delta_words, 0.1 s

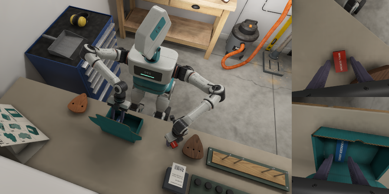R -157 1080 480, -15 91 -37, 93 1 -36, 48. L 203 1131 358, 0 100 0, 88 0 47, 64. Base. Camera 1151, 2 85 52, 100 -3 0

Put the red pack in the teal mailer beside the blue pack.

R up 33 tipaway 0 L down 4 tipaway 0 B500500500
